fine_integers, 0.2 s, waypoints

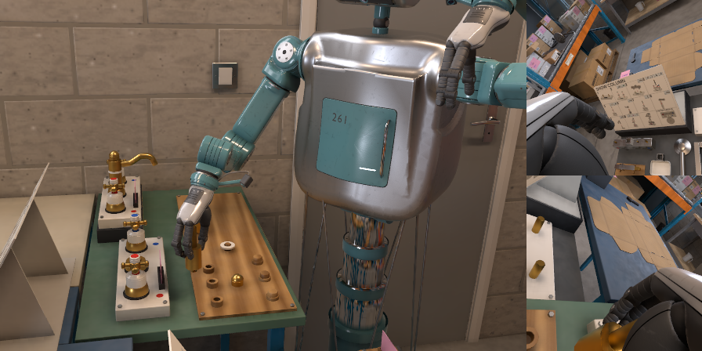R 496 -178 122, 0 1 -100, 99 13 0, 30, tips 15 24 124, 21 69 125, 4 70 125. L 401 318 530, 0 0 -100, -100 0 0, 96, tips 15 12 123, 21 -106 124, 4 -106 125. Base. Camera 1289 598 696, -75 -56 -34, -61 79 3
49575,-17765,12242,-20719,-23574,-74,3043,1513,2389,12407,2107,6855,12516,374,7008,12496,40110,31815,53050,22191,-22193,-23,9600,1519,1200,12309,2118,-10566,12424,410,-10620,12529,0,0,0

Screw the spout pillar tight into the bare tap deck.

50467,-23534,14642,-18242,-25516,123,1579,1695,4296,11861,2041,5480,12126,406,6341,12300,40096,31843,53025,22196,-22192,-30,9600,1519,1200,12309,2118,-10566,12424,410,-10620,12530,-7,4,1
